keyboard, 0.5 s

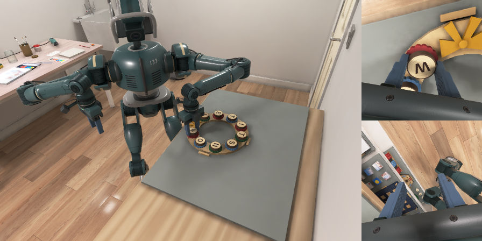R -398 604 755, 0 100 0, -71 0 70, 54. L 7 710 826, 1 100 -2, 81 0 59, 44. Base. Camera 760, -4 62 79, 100 7 0

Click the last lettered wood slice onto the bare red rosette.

L> d1 f6 w1 x10
